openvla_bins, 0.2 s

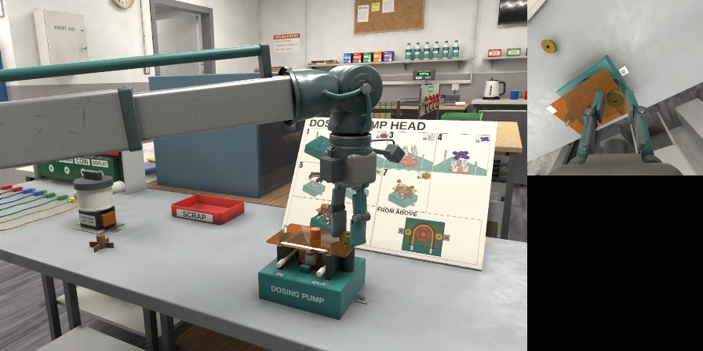R 137 91 675, 3 97 23, 49 19 -85, 33. Base. Camera 1241, -3 -97 -23

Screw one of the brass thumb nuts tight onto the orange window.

128 128 128 126 45 109 89 128 128 128
